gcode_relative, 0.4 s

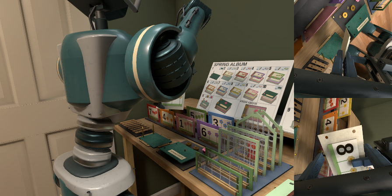R 408 102 214, 82 30 -49, 47 17 87, 94. L 461 72 221, -47 -17 -87, -81 -30 50, 5. Base. Camera -300 -516 409, 68 71 -20, 71 -70 -7

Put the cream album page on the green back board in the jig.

T1 G91 G1 X13.7 Y5.7 Z-6.8 A0.0 B0.0 C0.0 S54.0
T2 G91 G1 X0.0 Y0.0 Z0.0 A0.0 B0.0 C0.0 S0.0
